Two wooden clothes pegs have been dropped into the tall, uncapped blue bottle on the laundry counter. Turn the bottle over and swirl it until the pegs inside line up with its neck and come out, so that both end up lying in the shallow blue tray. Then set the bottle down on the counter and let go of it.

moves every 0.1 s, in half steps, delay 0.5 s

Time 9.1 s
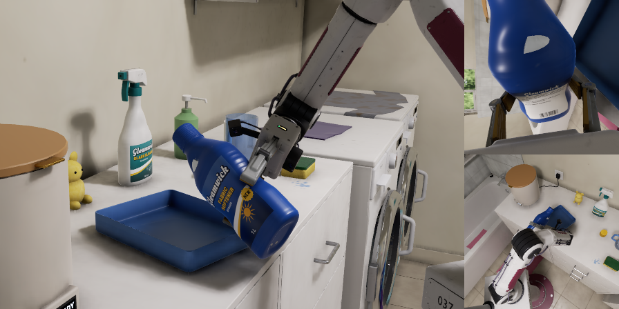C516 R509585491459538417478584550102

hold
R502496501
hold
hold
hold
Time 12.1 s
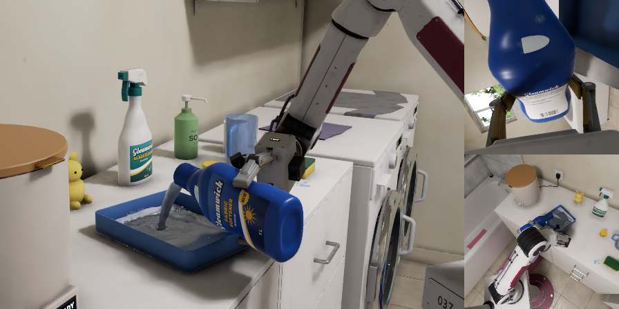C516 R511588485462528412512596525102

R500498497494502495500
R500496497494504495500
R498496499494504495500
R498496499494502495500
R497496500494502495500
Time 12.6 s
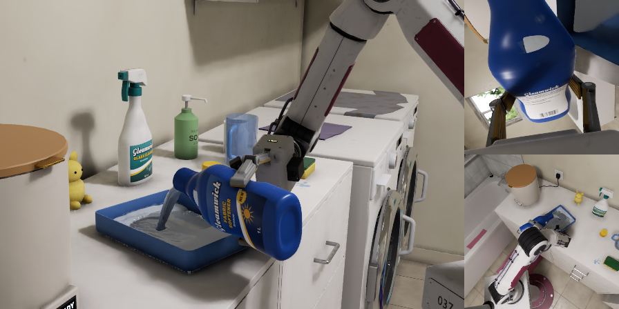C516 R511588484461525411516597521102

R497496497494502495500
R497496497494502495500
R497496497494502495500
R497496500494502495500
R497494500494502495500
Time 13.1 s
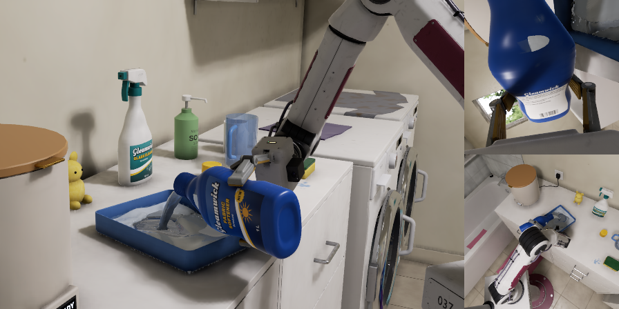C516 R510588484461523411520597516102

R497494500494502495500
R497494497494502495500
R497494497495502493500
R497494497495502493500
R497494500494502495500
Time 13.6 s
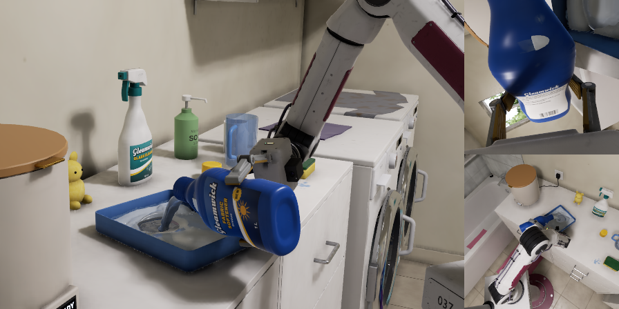C516 R510587483460521411524596512102

R497494500494504495500
R496496499494504495500
R496496499494504495500
R494494501494502495500
R494494501494502495500
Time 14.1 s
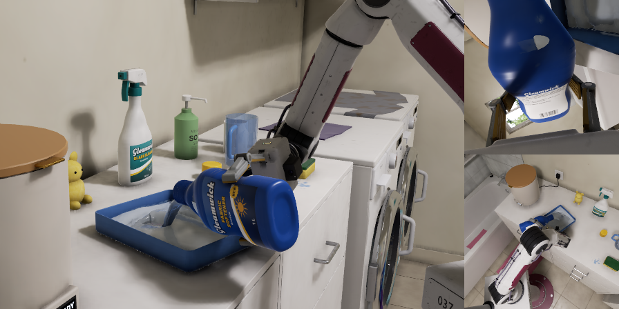C516 R509586483460519410528596508102

R496492499494502495500
R496494499495502493500
R497494500495502493500
hold
hold
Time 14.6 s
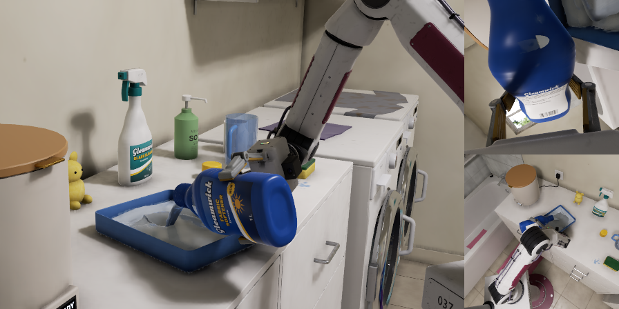C516 R508586483459516410532595503102

R500498500
hold
hold
hold
hold
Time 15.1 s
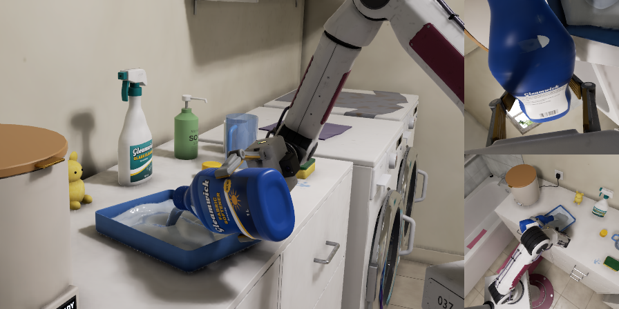C516 R508585483458515410536593499101

hold
R497496500497502497500
R494494501494502495500
R492490501491504492500
R490488499489504491500
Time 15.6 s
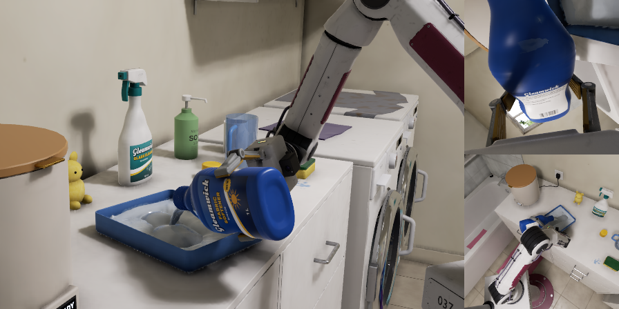C516 R508584483458515410536593498101

R489486501488504490500
R489486501486506488500
R485484503486506486500
R483478504484508484500
R479472506481508482500
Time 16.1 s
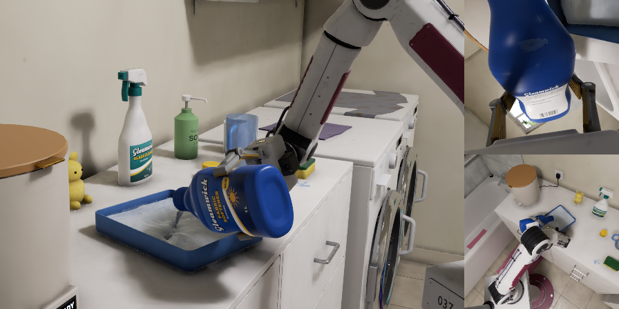C516 R507584483458513410538592496101

R476468506478510479500
R471464510478510476500
R467458514475512474500
R459454521473512473500
R455454525472514471500
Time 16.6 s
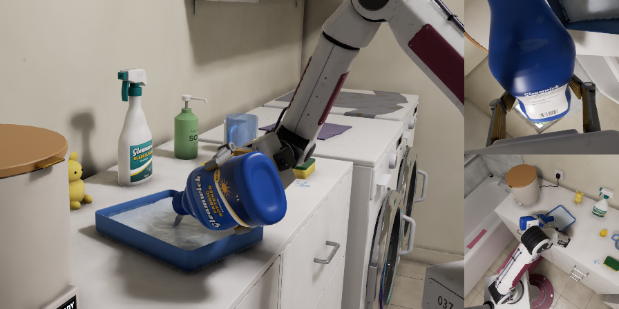C516 R504581483455509411546588486101

R453454528472514471500
R450454531470514470500
R440452541466516466500
R427448554461520462500
R416448563458524457500
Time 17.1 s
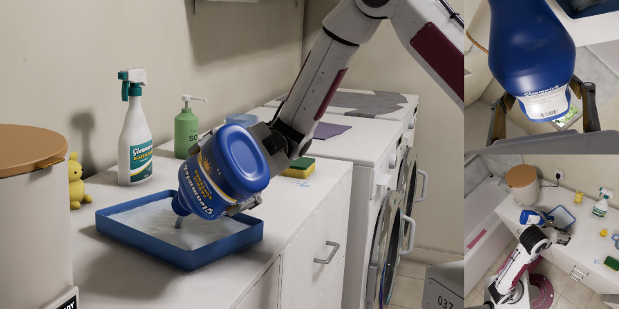C516 R499574485450503413558576470101

R411452572455526454500
R413460573455526454500
R419468573455526457500
R432480566458524463500
R443488559461522465500
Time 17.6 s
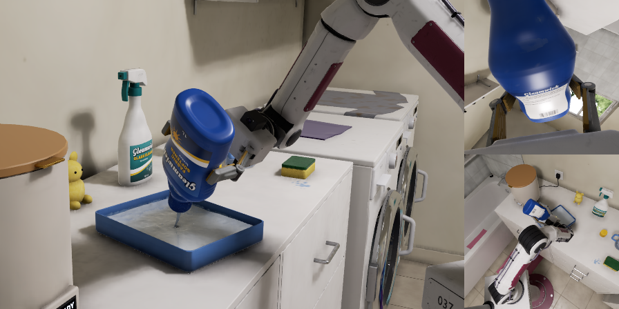C516 R488565492442498418568553450101

R451498553461516465500
R454504545465510463500
R454520508495504459500
R459532471529500462500
R488526449550498487500
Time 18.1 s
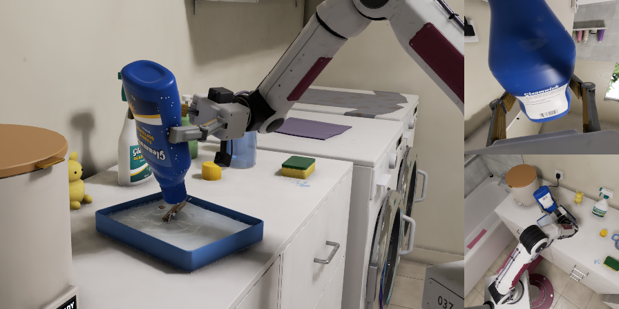C516 R472557505429495430569515429101

R522512448554498519500
R552496460541496547500
R566480487511496561500
R571466520478494567500
R551462561445494548500
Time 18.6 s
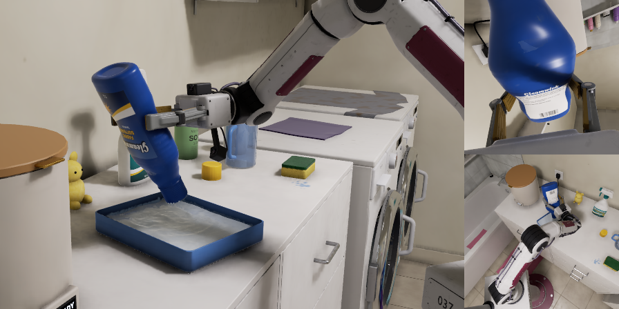C516 R462559511424504435565488425101

R517468589421494517500
R471488582428494474500
R432512550453494438500
R419528500497496425500
R432540451544498435500
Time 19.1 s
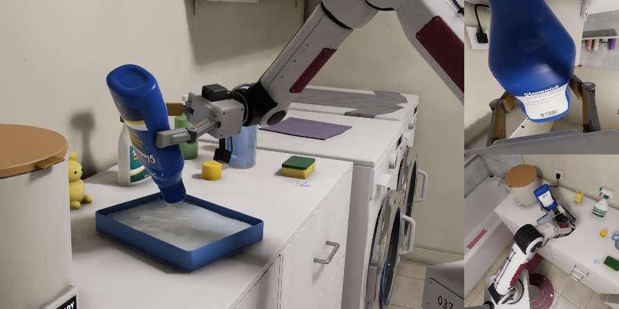C516 R470558504424499435564520425101

R468534429569500467500
R511518431570500506500
R542502444560498537500
R561486470529494556500
R570472504495494566500
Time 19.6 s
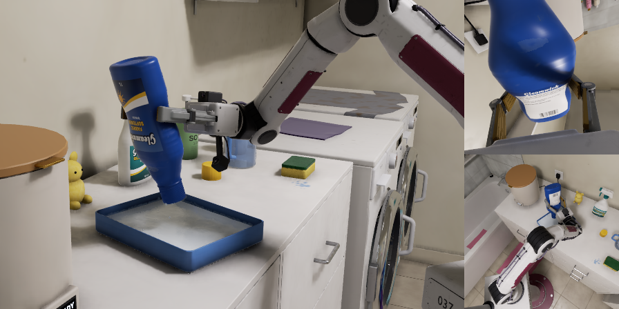C516 R466557516425486436566483427101

R565464541460492560500
R534466578431494533500
R494476589420494496500
R448500569439494454500
R426518529470496433500
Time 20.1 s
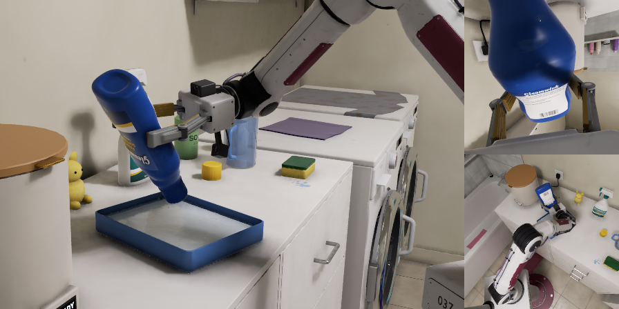C516 R466560504424511436564513425101

R452516486513500456500
R493506458539504494500
R518498460540504515500
R519498471527500515500
hold
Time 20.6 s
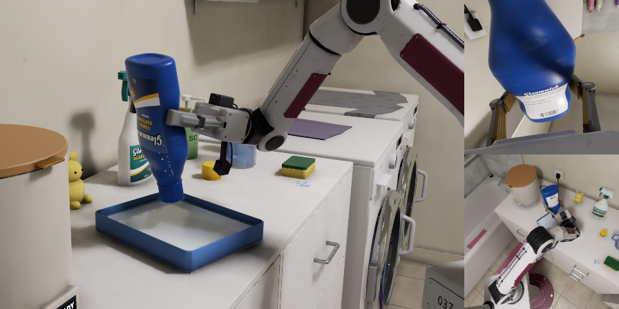C516 R471555515426476437566495425101

hold
hold
hold
R500498500514494512500
R500496500526486525500
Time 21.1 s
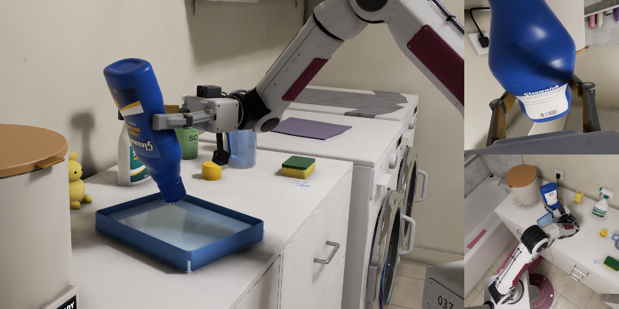C516 R467557511423494436564498423101

R501494498544478541500
R503494500556472555500
R509496505564470561500
R517496514567472566500
R527498527569474568500
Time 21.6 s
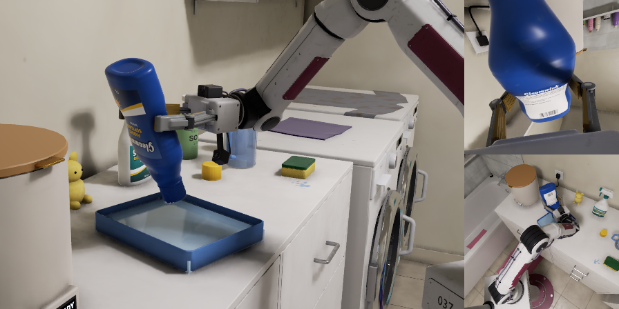C516 R467556510424495435565501424101

R535500539569476568500
R545502553571476567500
R554506563573478566500
R562508572577480564500
R570508582578482562500
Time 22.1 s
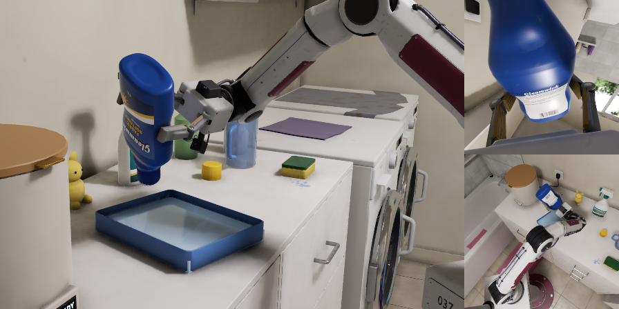C516 R468555511438497421568549445101

R575510591579482561500
R581514599579484561500
R585520607579486561500
R590526611578488562500
R591534615576492566500
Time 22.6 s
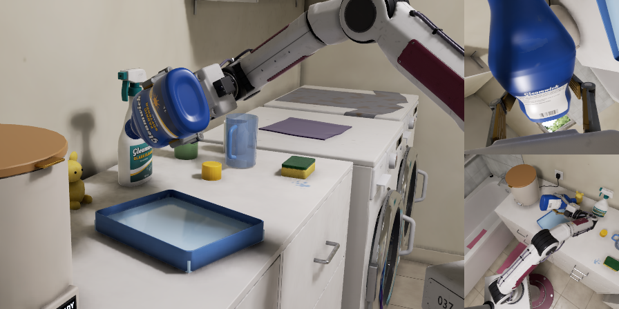C516 R477556521450512414540591489101

R593540617574494564500
R594546618572496563500
R594548618574500561500
R596552619573502559500
R596554622575504557500
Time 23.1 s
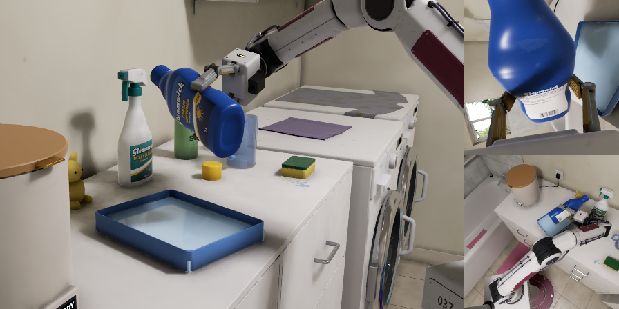C516 R492559540448534422498591541101

R596564622576506550500
R593578619575506544500
R578590597561506533500
R554598566
R529588534
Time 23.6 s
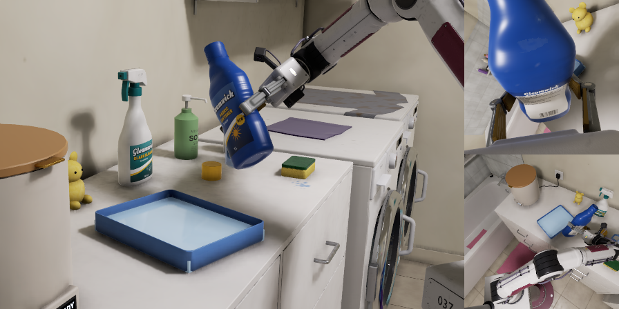C516 R510568563432542440465553577101

R511568515
R505544504
R502528501
hold
R500508500
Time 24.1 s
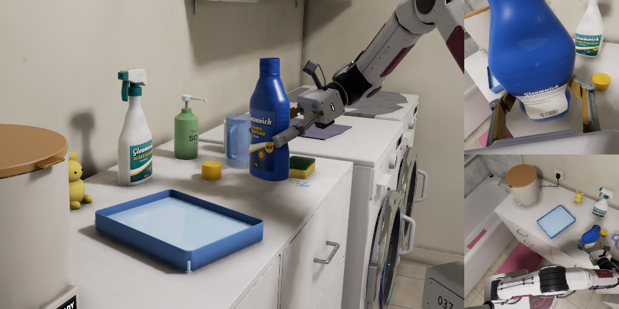C516 R526582584418542462459503591101

hold
hold
R500500500
hold
hold
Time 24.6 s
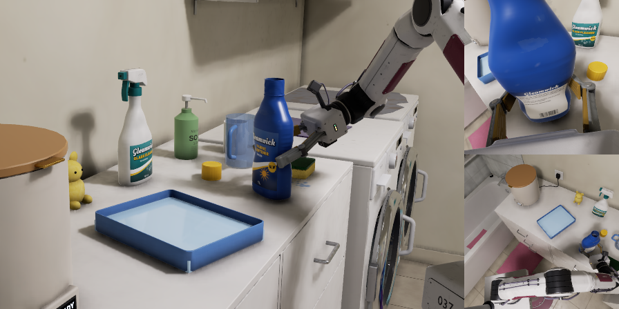C516 R528592586417542463460501591101

hold
hold
hold
hold
hold
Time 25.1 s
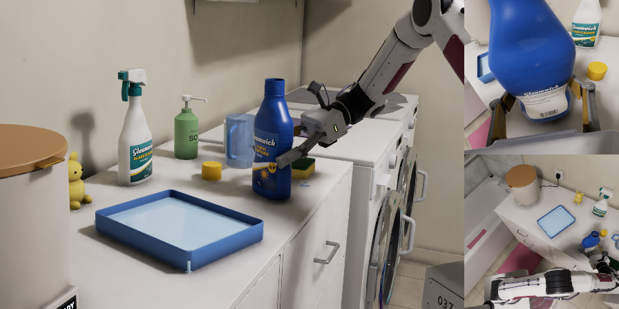C516 R528592586417542463459501591101

R500500500500500500540
R500500500500500500540
R500500500500500500540
R500500500500500500538
hold
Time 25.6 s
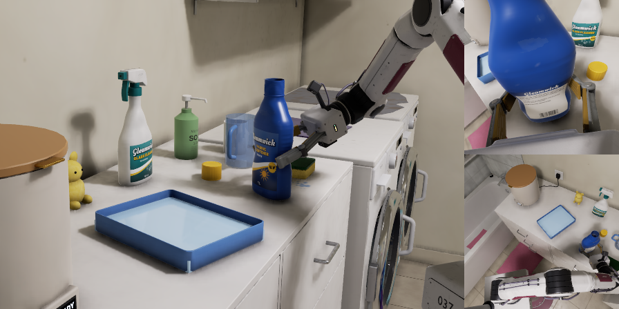C516 R528592586417542463460501591101

hold
hold
R504482501
R512456505
R519418508501500498500
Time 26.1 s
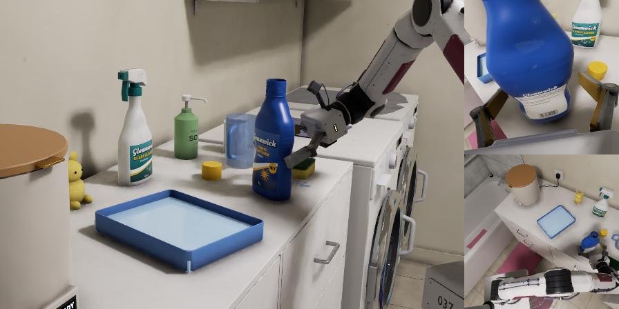C516 R528592586417542463460501591142

R522386511503498497500
R517366504506492490500
R507356495511484481500
R488358477516480472500
R471362460518478466500
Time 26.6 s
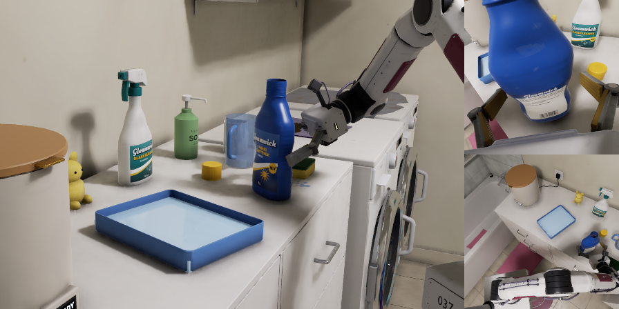C516 R528590586417542463459501591144

R455368447519480464500
R446372442520484467500
R453386450516488474500
R466402466511494483500
R481430482
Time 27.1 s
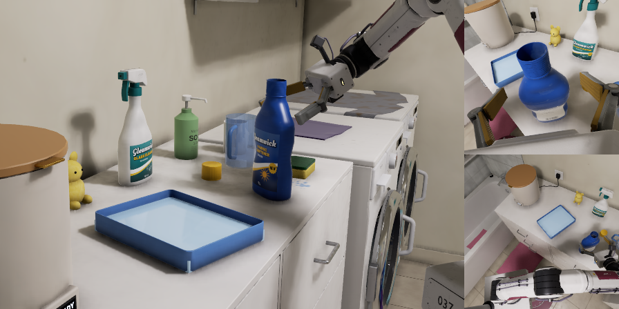C516 R531566586423551461454500589144

R492460491503500497500
hold
R500494497500500500500
hold
R500500500
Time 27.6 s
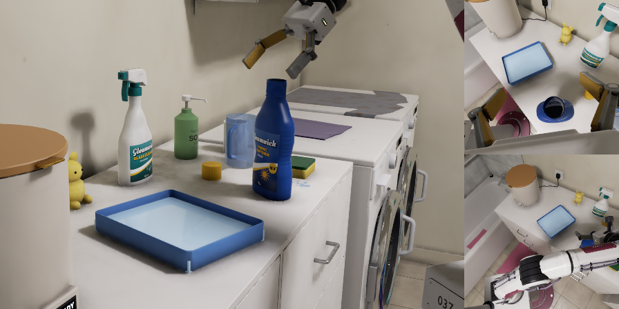C516 R523542577440570461445500584144

hold
hold
hold
hold
hold
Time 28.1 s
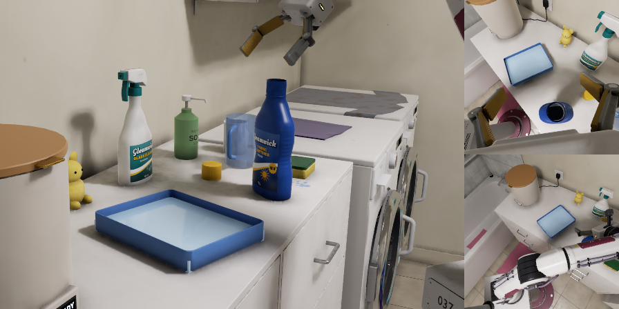C516 R522537575441571462445499584144

hold
hold
hold
hold
hold
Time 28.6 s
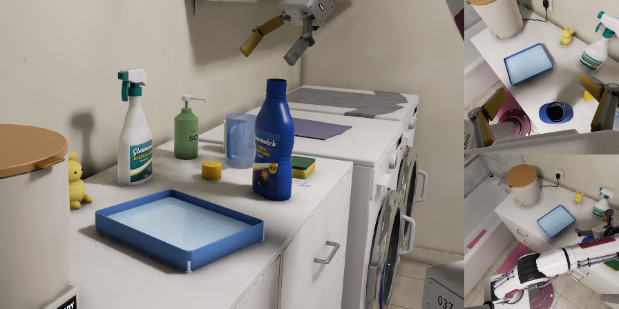C516 R521537576441571462445500584144

hold
hold
hold
hold
hold
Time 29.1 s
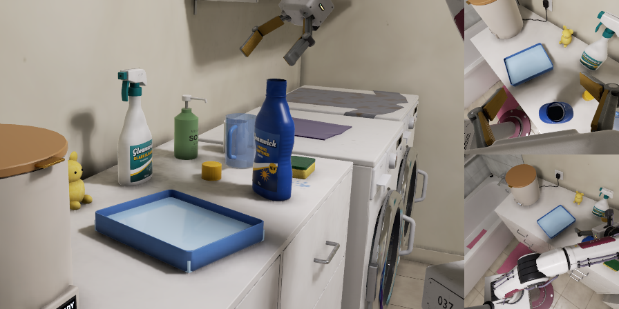C516 R521537576441571462445500584144

hold
hold
